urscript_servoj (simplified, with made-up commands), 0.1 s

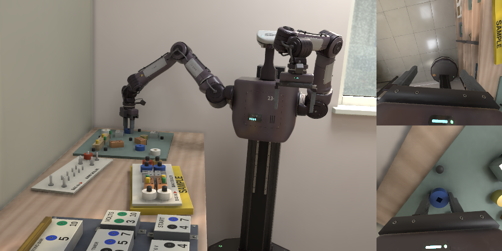R joints 26 138 -100 86 -28 45 -88, -23 -721 28, 0 1 -100, 50 87 1, 45. L joints 156 5 -143 75 -84 72 130, 493 137 318, 0 0 -100, 0 -100 0, 110. Torso joints 612. Base. Camera 1984 175 560, -94 -26 -22, -28 96 5
right: servoj([0.4622, 2.4017, -1.7501, 1.5071, -0.4833, 0.7831, -1.5411])
right: rq_move(152)
left: servoj([2.7298, 0.0862, -2.4968, 1.3152, -1.4614, 1.2603, 2.2666])
left: rq_move(0)
set_torso([0.612])
set_base([0.000, 0.000, 0.0000])

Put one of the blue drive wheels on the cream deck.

right: servoj([0.4566, 2.4091, -1.7461, 1.5072, -0.4846, 0.7915, -1.5428])
right: rq_move(159)
left: servoj([2.7299, 0.0873, -2.4962, 1.3161, -1.4613, 1.2595, 2.2670])
set_base([0.000, 0.000, 0.0001])
